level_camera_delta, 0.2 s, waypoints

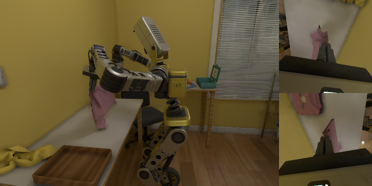R -210 216 1171, -28 96 5, 95 28 -17, 4. L -271 217 834, -28 96 5, -94 -28 17, 4. Base. Camera 1302, -1 29 96, 100 4 0

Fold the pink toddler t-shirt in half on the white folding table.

R464529508499500497496 L465528507499500496498 B500500500
